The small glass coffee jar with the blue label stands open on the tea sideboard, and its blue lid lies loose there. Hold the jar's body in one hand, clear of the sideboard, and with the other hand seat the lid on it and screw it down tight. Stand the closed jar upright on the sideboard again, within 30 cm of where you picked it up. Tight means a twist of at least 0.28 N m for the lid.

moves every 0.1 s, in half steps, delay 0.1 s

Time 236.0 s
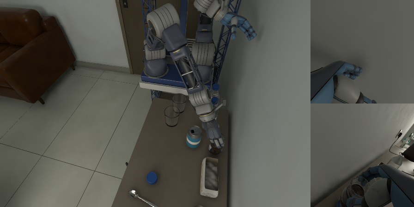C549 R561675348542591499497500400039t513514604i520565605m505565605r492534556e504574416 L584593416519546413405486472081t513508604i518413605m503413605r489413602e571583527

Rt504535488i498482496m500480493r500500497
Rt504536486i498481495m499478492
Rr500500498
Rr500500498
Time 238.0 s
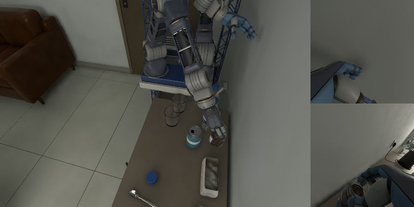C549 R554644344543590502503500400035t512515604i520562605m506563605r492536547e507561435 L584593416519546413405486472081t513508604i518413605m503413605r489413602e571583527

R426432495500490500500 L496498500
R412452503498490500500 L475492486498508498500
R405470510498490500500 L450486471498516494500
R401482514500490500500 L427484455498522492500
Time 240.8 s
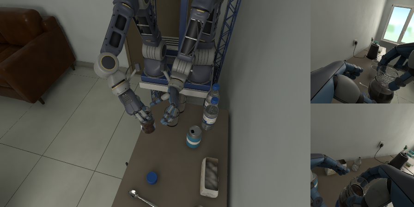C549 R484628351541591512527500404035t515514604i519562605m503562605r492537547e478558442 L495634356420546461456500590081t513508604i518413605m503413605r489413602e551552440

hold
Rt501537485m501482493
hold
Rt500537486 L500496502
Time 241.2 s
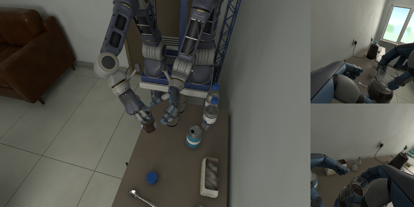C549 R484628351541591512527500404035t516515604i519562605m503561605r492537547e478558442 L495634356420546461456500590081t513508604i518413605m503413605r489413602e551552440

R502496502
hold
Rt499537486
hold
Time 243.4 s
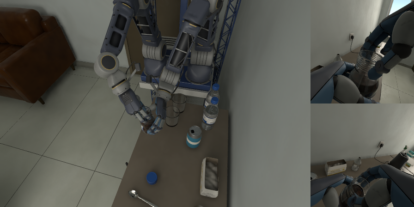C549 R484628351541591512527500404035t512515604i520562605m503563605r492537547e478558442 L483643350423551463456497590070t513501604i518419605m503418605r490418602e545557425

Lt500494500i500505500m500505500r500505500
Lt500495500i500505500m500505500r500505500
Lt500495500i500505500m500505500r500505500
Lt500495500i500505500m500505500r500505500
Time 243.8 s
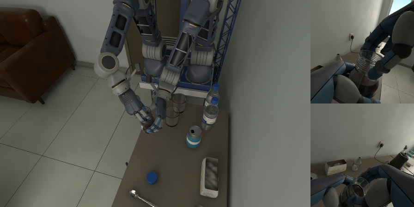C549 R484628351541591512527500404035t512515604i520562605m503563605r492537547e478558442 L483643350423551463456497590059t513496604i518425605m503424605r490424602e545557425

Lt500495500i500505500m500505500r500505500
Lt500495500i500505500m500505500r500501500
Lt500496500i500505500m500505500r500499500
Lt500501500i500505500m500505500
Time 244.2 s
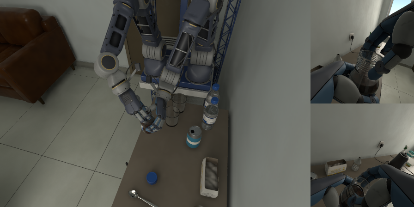C549 R484628351541591512527500404035t512515604i520562605m503563605r492537547e478558442 L483643350423551463456498590047t513490604i518432605m504431605r490427602e545557425

Li500505500m499500500
Rt501537486m502480492 Lt500493500i500503500m500502500r500501500
Lt501477496i500510498m500505498r500503500
Lt503464490i500517496m500510497r500505500
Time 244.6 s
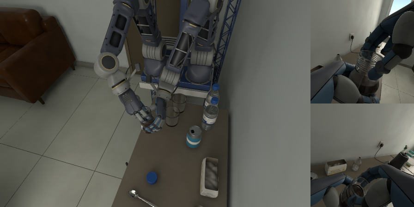C549 R484628351541591512527500404035t512515604i520562605m504563605r492537547e478558442 L483643350423551463456497590045t513491604i518434605m503432606r490427602e545557425

Lt503463488i499520495m500512497r500506500
R500498502 Lt503465488i499521495m500515497r500507500
L502498502
R500498502
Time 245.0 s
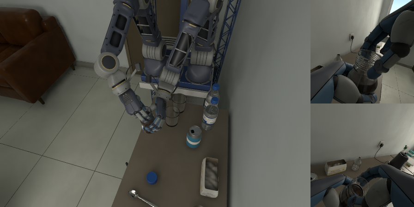C549 R484628351541591512527500404035t512515604i520562605m506563605r492537547e478558442 L483643350423551463455498590038t513485604i517436605m503433605r489428602e545557425

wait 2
R500498502t500520495i499491498m500490497
Rt501500500i500499500m500499500
Rt500498500i500502500m500502500
Rt499496500i500504500m500504500
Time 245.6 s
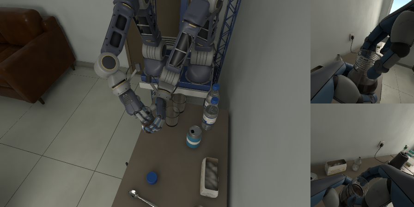C549 R484628351541591512527501404037t513514604i520563605m506564606r492537547e478558442 L483643350423551463455498589038t513485604i517437605m503434605r489428602e545557425

Rt499490499i500510500m500509499r500499502
Rt499484499i500519499m500517499r500499504
Rt500488500i500512500m500512500r500499504
Rt500495500i500505500m499506500r500499505
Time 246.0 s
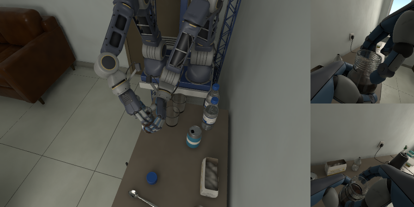C549 R484628351541591512527500404064t512501604i520579605m506577605r492536550e478558442 L483643350423551463456497590038t513485604i517437605m503434605r489429602e545557425

Rr500499504
Rr500499503
Ri500499500r500499502
hold
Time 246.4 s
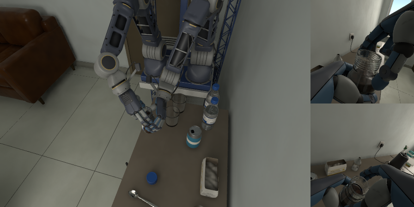C549 R484628351541591512527500404068t512499604i520579605m505580605r492534555e478558442 L483643350422551463456497590038t513485604i517437605m503434605r489429602e545557425

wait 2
R500488502
R500472500 Lt501465488m501513497r501507499
R494456496
R485444491
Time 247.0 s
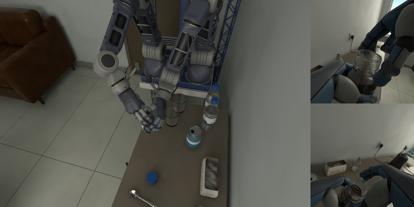C549 R484624350541591512527500404068t512499604i520579605m505580605r492534555e479557443 L483643350422551463456497590037t513485604i517437605m504434605r489429602e545557425

R465462478500502500500 L508498506500504500500
R442504462500506500500 L517500511498514500500
R433540454500508500500 L527500518498524502500
R439556450500510502500 L537502524498530504500
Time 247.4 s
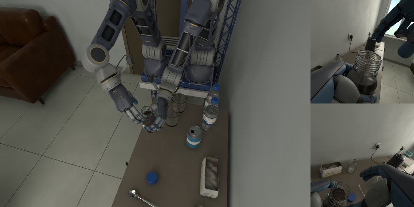C549 R474621344541591511525500403068t512499604i520579605m505580605r492534555e474562436 L485643352420551468462498592037t512485604i517437605m504434605r489429602e549556425

R459568453500514502500e483534449 L542502527498534504500
R485580457500522504500 L544504529498538504500
R508588462498526504500 L542504531498538504500
R524590467498528504500 L540504531498538504500
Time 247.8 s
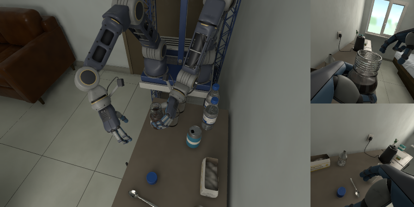C549 R468637334540591506512501401068t512499604i520579605m505580605r492534555e472568426 L494644358413548489486499599037t512485604i517437605m504434605r489429602e559556424

R532588470500528504500 L536504526498534502500
R534588470500528506500 L531504522498528502500
R532590470500530506500 L521500515498520502500
R532590470500530504500 L509498509t504466488
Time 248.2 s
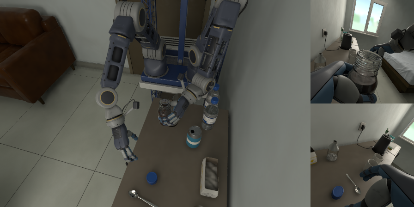C549 R473654327538592499494501400068t512499604i520579605m505580605r492534555e474571421 L500645363412546506507500600037t512485604i517437605m504434605r489429602e565557423

R532588470500528504500 L502498504
R532588470500528506500
R530580474500526506500
R523566477500522504500
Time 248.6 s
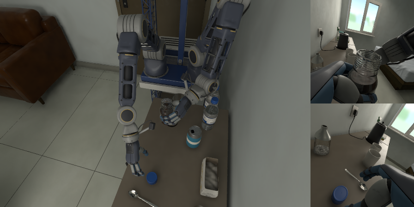C549 R480674320534594491473501404068t512499604i520579605m505580605r492534555e475579412 L501646364412546510511500599037t513485604i517437605m504434605r489429602e566557422

R515542485500516502500
hold
R502500500
hold
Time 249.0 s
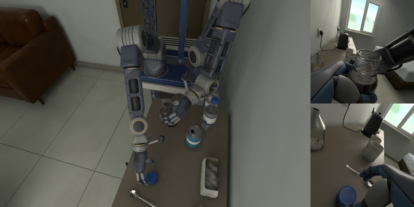C549 R483684316531594488462500408068t512499604i520579605m505580605r492534555e474586407 L501646364412546510511500599037t513485604i517437605m504434605r489429602e566557422

hold
R502512502
R506528500
R506538500
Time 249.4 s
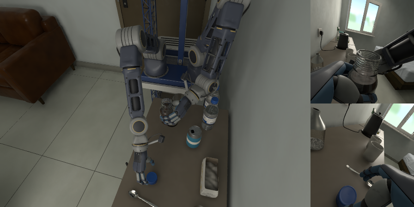C549 R483685316531594488462500407068t512499604i520579605m505580605r492534555e472587407 L501646364412546510511500599037t513485604i517437605m504434605r489429602e566557422

R508540498
R506538498e461542488
R506532500e469538490
R504524500e480528493 Le508502498
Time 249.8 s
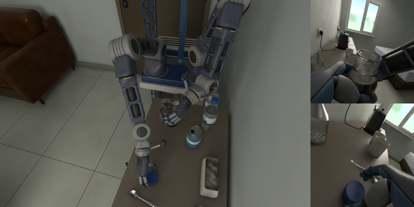C549 R485695316531594488462500408068t512499604i520579605m505580605r492534555e463597404 L501646364412546510511500599037t513485604i517437605m504434605r489429602e566558422

R504516500e490518493
R502510502e494512496
Re498506498 L502498502
hold
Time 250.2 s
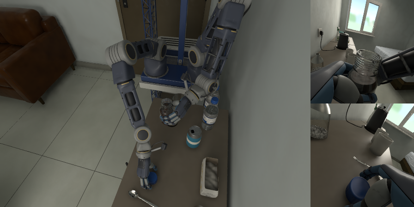C549 R485698315531594487462500407068t512499604i520579605m505580605r492534555e461599403 L501646364412546510511500599037t513485604i517437605m504434605r489429602e567558422

Rm500499500
Rt500507500i500495500m500495500
Li501520495m499512496
Rt500507500i500495500m500495500
Rt500506500i500495500m500495500
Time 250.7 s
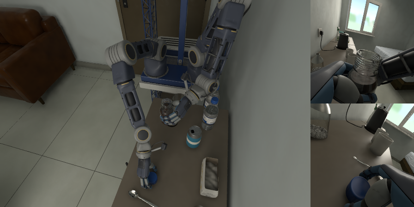C549 R485698316531594487462500407059t512504604i520575605m505577605r492534555e461599403 L501646364412546510511500599037t513485604i517437605m504434605r489429602e567558422

Rt500506500i500495500m500495500
Rt500505500i500495500m500495500
Rt500505500i500495500m500495500
Rt500504500i500495500m500495500
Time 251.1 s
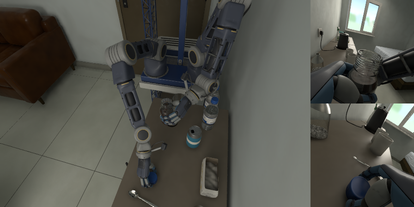C549 R485698316531594487462500407046t512511604i520569605m505571605r492534555e461599403 L501646364412546510511500599037t513485604i518437604m504434605r490429602e567558422

Rt500499500i499500500m500495500
Rt501506500i500497500m500497500
Rt502522496i499490499m500491498r500500498
Rt503535490i499483497m500485496
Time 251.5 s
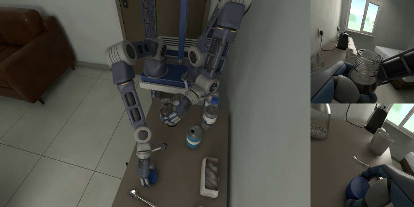C549 R485698316531594487462500407044t513511604i520567605m505568605r492534555e461599403 L501646364412546510511500599037t513485604i518437604m504434605r490429602e567558422

Rt503537487i498481496m500482494r500500497
Rt503537487i498479495m499480494
Rr500500498
Rr500500498
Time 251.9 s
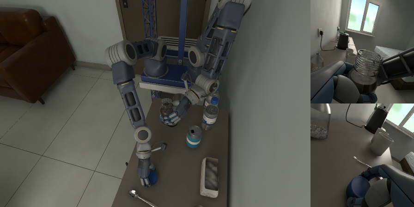C549 R485698316531594488462500407040t512514604i520566605m505568605r492534552e461599403 L501646364412546510511500599037t513485604i518437604m504434605r490429602e567558422

Rt504537486r500500498
hold
Rr500500498
hold
R500494502
R500480502r500501499
R500462502500496500500 Li500519496
